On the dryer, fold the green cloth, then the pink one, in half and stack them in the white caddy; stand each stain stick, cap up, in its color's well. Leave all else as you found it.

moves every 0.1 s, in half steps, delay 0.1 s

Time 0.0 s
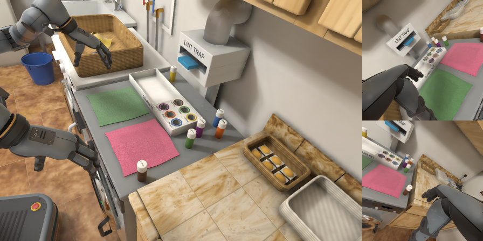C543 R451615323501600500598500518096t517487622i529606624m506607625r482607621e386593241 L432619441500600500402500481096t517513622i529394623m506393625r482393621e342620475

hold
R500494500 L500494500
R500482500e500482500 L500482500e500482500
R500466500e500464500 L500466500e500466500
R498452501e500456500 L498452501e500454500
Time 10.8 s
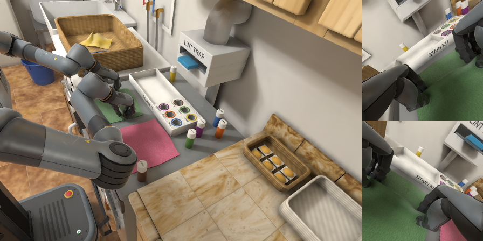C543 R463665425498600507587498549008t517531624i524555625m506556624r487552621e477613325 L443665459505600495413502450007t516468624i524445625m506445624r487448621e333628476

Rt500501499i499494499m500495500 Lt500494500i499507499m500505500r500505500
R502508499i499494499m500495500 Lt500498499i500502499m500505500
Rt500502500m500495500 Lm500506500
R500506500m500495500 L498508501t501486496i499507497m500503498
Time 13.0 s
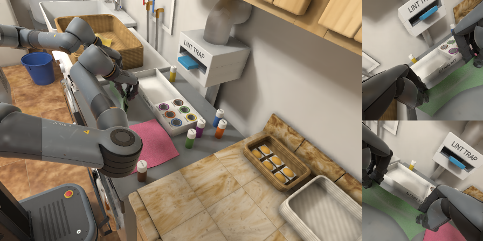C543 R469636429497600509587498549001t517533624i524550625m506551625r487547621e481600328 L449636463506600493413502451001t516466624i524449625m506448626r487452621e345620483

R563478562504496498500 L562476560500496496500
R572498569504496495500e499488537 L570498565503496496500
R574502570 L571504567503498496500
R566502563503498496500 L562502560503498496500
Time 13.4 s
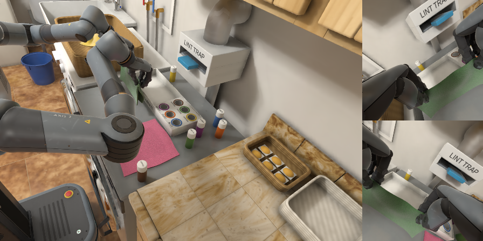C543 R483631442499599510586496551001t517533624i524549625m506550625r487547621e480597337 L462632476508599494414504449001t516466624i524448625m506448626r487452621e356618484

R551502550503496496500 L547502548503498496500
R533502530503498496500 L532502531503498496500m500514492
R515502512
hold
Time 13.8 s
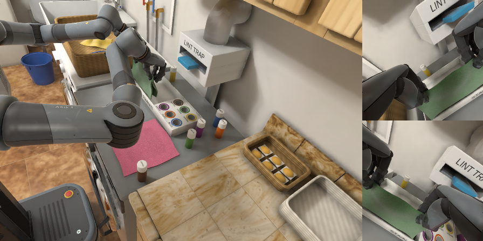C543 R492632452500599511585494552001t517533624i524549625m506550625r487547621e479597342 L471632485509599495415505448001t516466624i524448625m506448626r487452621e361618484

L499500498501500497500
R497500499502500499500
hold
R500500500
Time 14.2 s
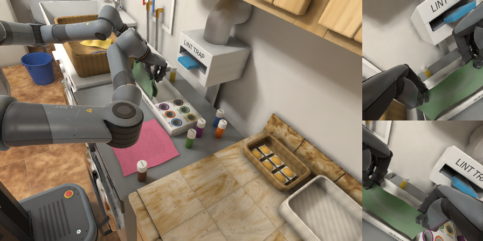C543 R492632452501599512585493552001t517533624i524549625m506550625r487547621e479597342 L471632485511599495415507448001t516466624i524448625m506448626r487452621e360618484

hold
hold
hold
hold
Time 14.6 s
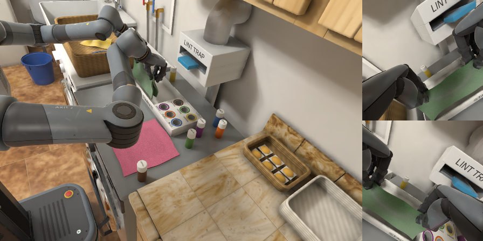C543 R492632452501599512585493552001t517533624i524549625m506550625r487547621e479597342 L471632485511599495415507448001t516466624i524448625m506448626r487452621e360618484

hold
hold
hold
hold
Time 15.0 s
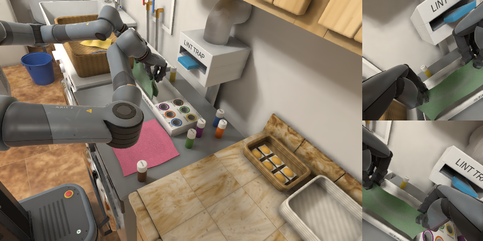C543 R492632452501599512585493552001t517533624i524549625m506550625r487547621e479597342 L471632485511599495415507448001t516466624i524448625m506448626r487452621e360618484

hold
hold
hold
hold
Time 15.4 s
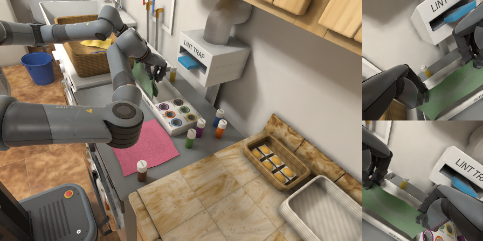C543 R492632452501599512585493552001t517533624i524549625m506550625r487547621e479597342 L471632485511599495415507448001t516466624i524448625m506448626r487452621e360618484

hold
hold
hold
hold
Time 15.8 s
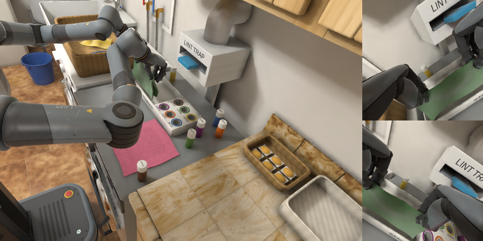C543 R492632452501599512585493552001t517533624i524549625m506550625r487547621e479597342 L471632485511599495415507448001t516466624i524448625m506448626r487452621e360618484

hold
hold
hold
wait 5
R500520500501500497500 L500520500502500499500
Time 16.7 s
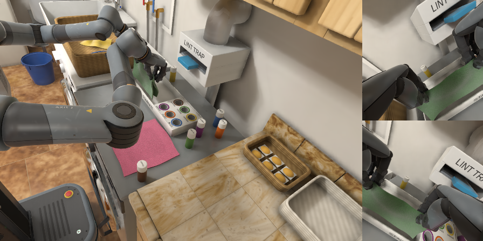C543 R492632452501599512585493552001t517533624i524549625m506550625r487547621e479597342 L471632485511599495415507448001t516466624i524448625m506448626r487452621e360618484

R503542501502500495500 L502542499503500496500
R509558504503500494500 L506556503503498494500e483520493
R515560508505500493500e495524496 L514558509504498491500
R525554514505500493500 L526552516504500491500
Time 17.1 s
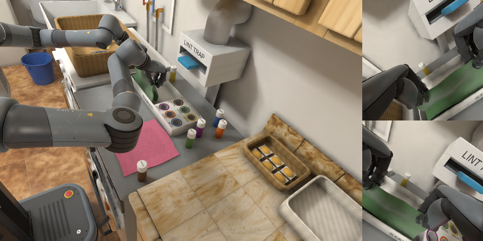C543 R494642453505599514585488552001t517533624i524549625m506550625r487547621e478602342 L473643486515599498416511447001t516466624i524448625m506448626r487452621e358622482

R535542520505500493500t506541479 L535542520505500493500
R537536524503500494500 L538536521503500494500
R536536522502500495500 L535534520502500495500
R530536518503500496500 L530534518503500496500t507457478
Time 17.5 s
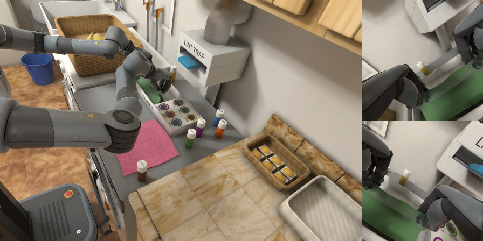C543 R502651458510598517584483552001t517533624i524549625m506550625r487547621e476606345 L481651490519598500416516448001t516465624i524448625m506448626r487452621e362625480

R526534516504500498500 L526534516503500496500
R523532513 L523534513
R519528510501500497500 L519530510501500497500
R510518506501500497500 L510516506
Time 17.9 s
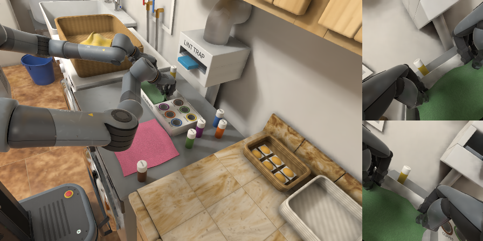C543 R507658461511598518584481551001t517533624i524550625m506550626r487547621e474609349 L486658494521598501417519448001t516465624i524448625m506447626r487452621e366628478

L501510502
hold
hold
hold
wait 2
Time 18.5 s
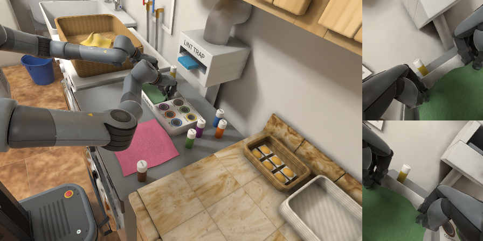C543 R508658461512598518584480551001t517533624i524550625m506551626r487547621e474609349 L487658494522598502417519448001t516465624i524448625m506447626r487452621e366628478

R500500500 L500500500500500500500
hold
hold
hold
hold
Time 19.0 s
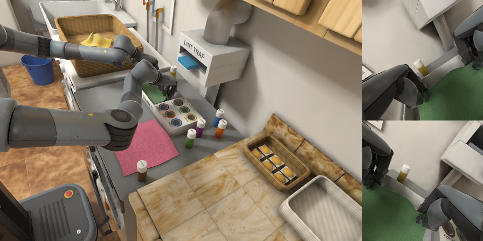C543 R508658461512598518584480551001t517533624i524550625m506551626r487547621e474609349 L487658494522598502417520448001t516465624i524448625m506448626r487452621e366628478

R500500500 L500500500
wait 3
Rt505540480r500501500 Lt507458478m500514492
Rt504529488i499486493m500495495r499507500 Lt504470487i499516493m500506495r500494501
Rt501507497i501506499m500511499r498517502 Lt502494496i500497499m500491499r499484501
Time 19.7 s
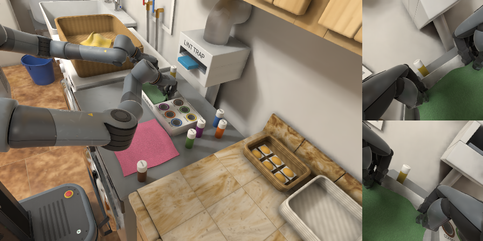C543 R508658461512598518584481551001t517533624i524550625m506551625r487549621e474609349 L487658494522598502417519448001t516465624i524447626m506447626r487451621e366628478

Rt500490500i502519501m500517500r498519500 Lt501511499i502483500m500482500r498480501
Rt500486500i502521500m500514499r498519500 Lt501515500i502481499m500486499r499486499
Rt500483501i502519499m500514500r499510499 Lt501518500i502481498m500487499r499491499
Rt500493500i501508499m500507500r499506499 Lt500508500i501492499m500495499r499494499
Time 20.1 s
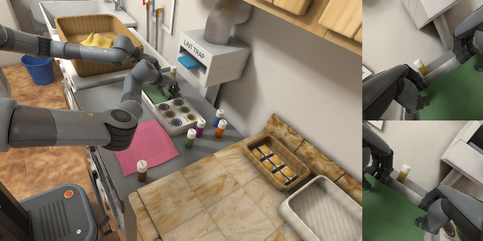C543 R508658461511598518584481551031t517523623i526571625m506568624r485571622e474609349 L487658494522598502417519448031t517477623i526429625m506430624r486432621e366628478

Ri500501499 Lt500502500i500499500
R501498502t500501500i500498500 L501498502r500498500
R506488503502500495500 L507492505503500496500
R510474506504502491500 L512480510507500492500t500499500
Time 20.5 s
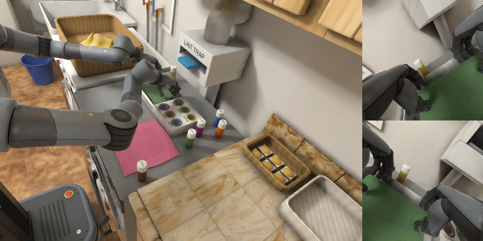C543 R509657462513597519583479551035t517521623i526572624m506572625r485572621e474609349 L487657495522597503417520448035t517479623i526428625m506428624r485428621e366628478

R508456503505502488500 L508460507509500491500
R501442493505500488500 L500444496509500491500
R492450459503500492500 L490450463506500495500
R487468423500500496500e523488423 L484468425504500498500
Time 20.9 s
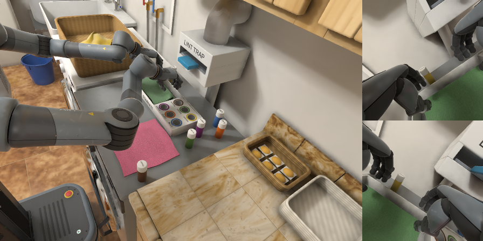C543 R509647459520595522582471550035t517521623i526572624m506572625r485573621e476607344 L488648493528596508418528450035t517479623i526428625m506428624r485428621e365627478

R487484401e521490406 L484484403503498501500
R488496394498500501500e514492401 L486494395
R485502393497500504500e506492398 L486500395500500504500
R483504394495500507500e500486399 L485502397497502506500
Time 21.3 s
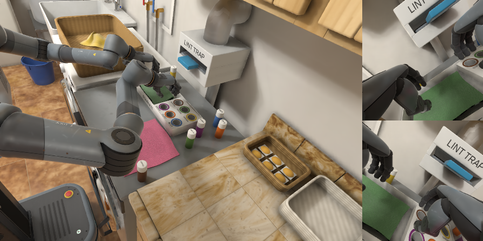C543 R506645437521595521582471550035t517521623i526572624m506572625r485573621e480605323 L485646471527596509418528449035t517479623i526428625m506428624r485428621e367632475

R485504393492502511500e493480400 L487502396494502510500
R486504395491502514500e488474407 L488502398493502513500
R486506395491502514500e482468408 L489504395492502515500
R484508396491502514500e476462409 L487506396492502515500
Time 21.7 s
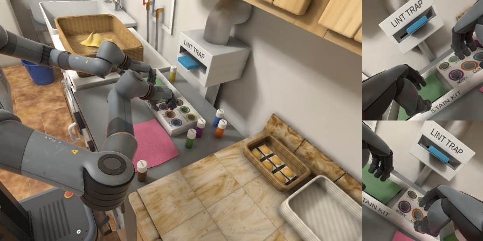C543 R503646414513598516584480550035t517521623i526572624m506572625r485573621e478600303 L482647449519598504416519449035t517479623i526428625m506428624r485428621e374635469

R483506394490502516500 L487504396491502514500
R485506393490502516500 L487506396491502514500
R486510395491502514500 L488506398493502513500e548506462
R484516396491500514500 L488512398493502513500
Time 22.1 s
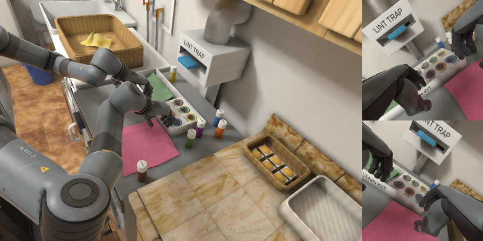C543 R500647391503599510586492550035t517521623i526572624m506572625r485573621e470590284 L479648426510600498414507449035t517479623i526428625m506428624r485428621e384637461

R485526402492500511500 L489524404495502512500
R487536410495502507500 L490536411496502509500
R491536430 L492536432
R494530454499500503500 L492530454
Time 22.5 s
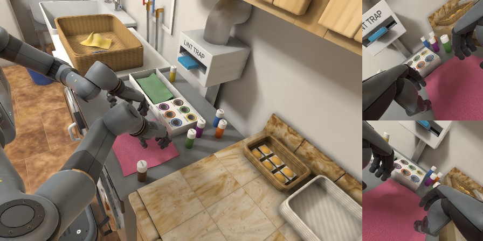C543 R497654372498600506587498549035t517521623i526572624m506572625r485573621e459580271 L477655407503600495413501450035t517479623i526428625m506428624r485428621e390640452

R496516479 L496516479
hold
hold
hold
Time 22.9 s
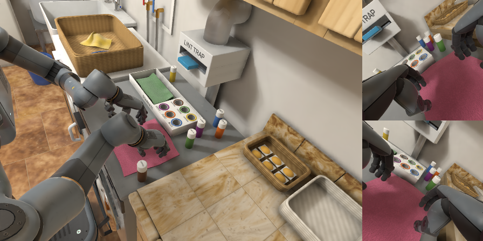C543 R496656369497600506587499550035t517521623i526572624m506572625r485573621e457579270 L477657404503600495413501450035t517479623i526428625m506428624r485428621e390641451

R500502500t500497500i500504500m500504500r500503500 L500502500t500503500i500497500m500496500r500496500
R503514501t500494500i501507500m500507500r499507500 L500514500t500507500i501493500m500493500r499493500
R505526502499500498500t500494500 L499526503499498498500
R506528503 L500528504
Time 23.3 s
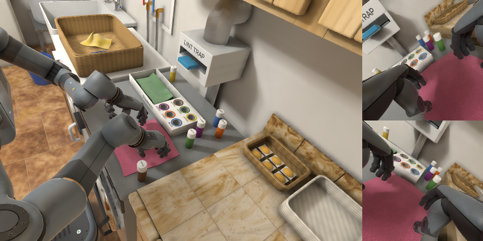C543 R497659370498600506587499550045t517516623i526578624m506578625r485578621e458581271 L477660404504600495414501450045t517484623i526422625m506422624r485422621e388642451

R504524503 L501524502i500499500
R501520502 L500520500
R500516500 L500516500
R500512500 L500510500
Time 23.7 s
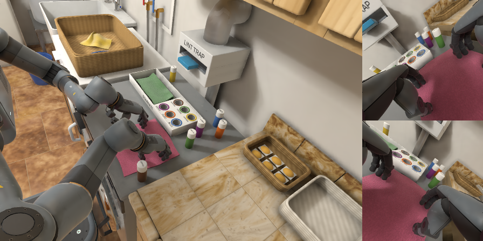C543 R498664370498600506587499550048t517515623i526579624m506579625r485579621e459584271 L477664405504600495414501449048t517486623i526421625m506421624r485421621e387643451

R500508500 L500508500
R498506501 L500506500
R498508501500498500500 L500508500
R500506500 Lm500500501
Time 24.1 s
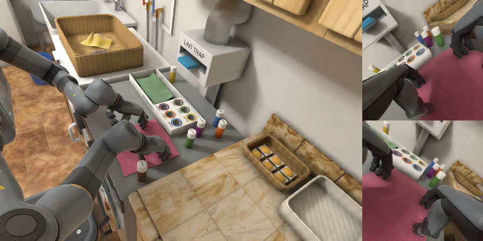C543 R498665370499600506586498550048t517515623i526579624m506579624r485579621e459585271 L477665405505600495414501449048t517486623i526421625m506421624r485421621e386643451

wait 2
Rt500504500i500498500m500498500r500497500 Lt500497500i500503500m500502500r500503500
R500506500t500506500i500495500m500495500r500495500 Lt500495500i500505500m500505500r500505500
hold
Rt500505500i500496500m500495500r500495500 Li500505500m500505500r500505500
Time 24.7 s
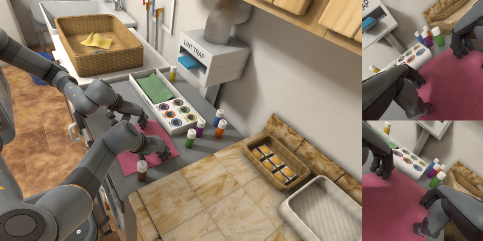C543 R498665370499600506586498551042t517517623i526576624m506576624r485576621e459585271 L477665405505600495414501449044t517484623i526424625m506423624r485424621e386643451

Rt500504500i500496500m500496500r500495500 Lt500496500i500505500m500504500r500505500
Rt500504500i500496500m500496500 Lt500496500i500505500m500504500r500505500
Rt500504500m500496500r500496500 Lt500496500i500505500m500504500r500505500
Rt500504500i500496500m500496500r500496500 Lt500495500i499505500m500504501r500505500
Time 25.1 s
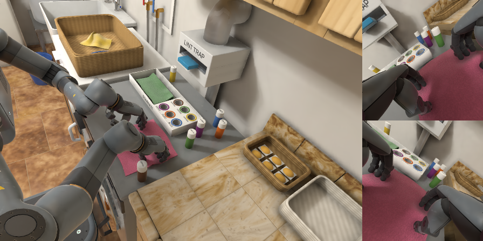C543 R497665370498600506586498551035t517520623i526572624m506571624r485571621e459585271 L477665405505600495414501449036t517482623i526429625m506428624r485430621e386643451

Rt500504500m500496500r500496500 Li499505500m500504501r500505500
Rt500505500i500496500m500496500r500496500 Lt500495500i499506500m500504500r500505500
Rt500505500i500496501m500496501r500496500 Lt500495500i499506500m500505500r500505500
R502508499t500505500m500496501r500496500 L500506500t500495500i499506500m500505500r500505500
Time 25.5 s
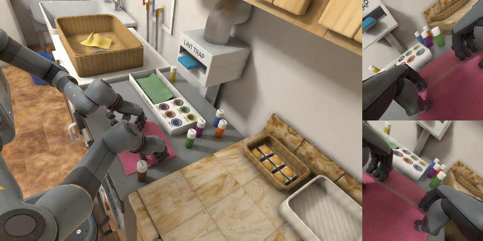C543 R497665370498600506586498551028t516523624i525568624m506567624r486566621e459585271 L477665405505600495414501449028t517478624i525435625m506433624r486436621e386643451

Rt500505500i500495500m500496500r500496500 Lt500495500i499507499m500504500r500505500
R502506499t500505500i499493500m500495500r500496500 Lt500494500i499507499m500505500r500505500
Rt500506500i499493500m500495500r500496500 Lt500494500i499506500r500505500
Rt500506500i499494500m500495500r500496500 Lt500494500i500505500m500504501r500505500
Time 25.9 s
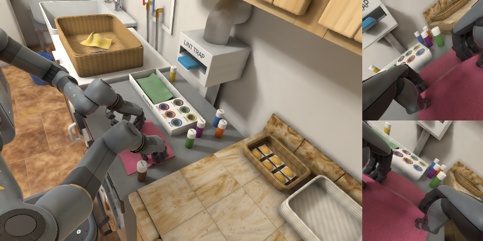C543 R497664370498600506586498551018t516528624i525562625m506563625r486561621e459585272 L477665404505600495414501449016t517474624i525442625m506440624r486442621e386643451

Rt500506500i499493499m500495500r500496500 L501508502t500494500i499506500m500504501r500505500
Rt500505500i499493500m500495500r500496500 Lt500493499i499507499m500505500r501506500
Rt500506500i499494500m500495500r500496500 L501508502t500493500i499507499m500506500r501506500
Rt500504500i499493499m500494500r500495500 Lt500497499i500503499m500506499r500505500
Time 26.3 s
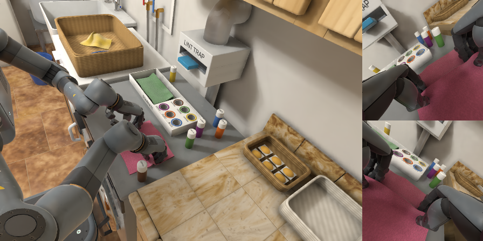C543 R498664370499600506586498551008t516532624i524555626m506558625r487556621e459585272 L477665405505600495414501449008t516470624i524446625m506444625r487449621e386643451

Rt500501499i499493498m500494499r500495500 L500506500m500506500
Ri500496499m500493499r500495500 L500508500t501498499m500506500
R501508497m500493499r500495500 Lt501488497i499507498m500501499
Rm500494499 Lt503473491i499515494m500504496
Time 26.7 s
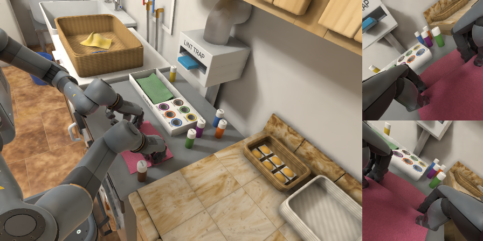C543 R498664370499600506586498551005t516531624i524552625m506553625r487550621e459585271 L477665405505600495414501449004t516470624i524447625m506451625r487452621e386643451

Rt502518495i499490496m500496497 Lt505461482i498522489m500507494
Rt504532488i498482492m500493495 Lt506459480i498524488m500510494
Rt506542479i498475487m500490493
hold
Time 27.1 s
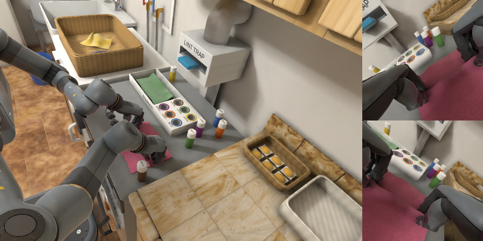C543 R497664370499600506586498551002t516533624i524551625m506552625r487548621e459585271 L477665404505600495414501449000t516465623i524449625m506448624r487452621e386643451

Lt506460480i498525488m500512494
Rm500488493 Lt506460479i498525487
Rt506540480 Li498526487m500513493
Rm500487493
R502502499 L501504502
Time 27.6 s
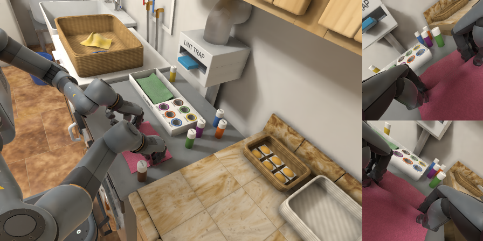C543 R497664370498600506586498551001t516534623i524551625m506552625r487548621e459585271 L477665404505600494414501449000t516466624i524449625m506449625r487452621e386643451

R504484500 L504486503t507459479m500513493
R509462504501500502500 L509462504500498500500
R513436507503500501500 L512434505
R513418507 L513418507499500498500
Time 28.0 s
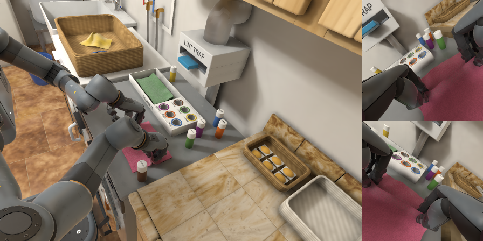C543 R499657371498600507586499550001t516534623i524551625m506552625r487548621e458581271 L479657405505600494414501448000t516465624i524449625m506449625r487452621e390642450

R512410510 L513412507e536470500
R513410511501500502500 L512412510499500498500e538468500
R513418520503500501500 L512418519e532470501
R509426536 L510426533e522474509
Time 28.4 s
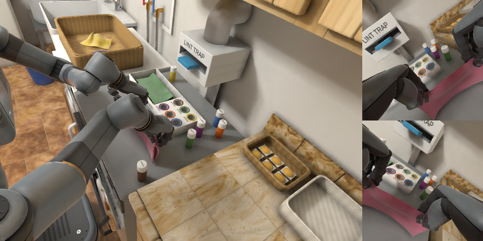C543 R502638374497600508587498550001t516534623i524551625m506552625r487548621e457573271 L481638408506600494414502449000t516465624i524449625m506449625r487452621e397635450

R502450560 L501450558499500498500e499484523
R495476581500498500500 L492476581e473496539
R490494593502498499500 L490494593499498498500
R488500594 L490500593501498497500
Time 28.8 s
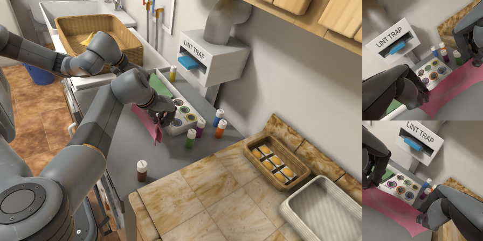C543 R501631390497600509586498551001t516534623i524551625m506552625r487548621e468581282 L480631423507600493414502448000t516465624i524449625m506449625r487452621e393634457

R487502592501500497500 L487502592
R489500591e548534588 L486500591502500499500
R488500594 L487500592e456498536
R488500594502500499500 L488500594502498499500e453494535
